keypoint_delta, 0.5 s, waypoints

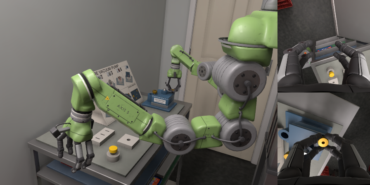R 252 523 1428, 0 100 0, 99 0 -12, 7, tips 19 -12 146, 18 11 146, -18 8 145, -18 -5 144. L -183 467 601, -20 98 -1, -72 -14 68, 59, tips 18 38 147, 18 -38 147, -18 -38 147, -18 38 147. Base. Camera 644, 2 36 93, 100 -5 0

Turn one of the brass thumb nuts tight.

R499499501497501473502501529t499494501i500506501m500510502r500489502 L500500501503500497497499503t500500500i500500500m500500500r500500500 B500500500
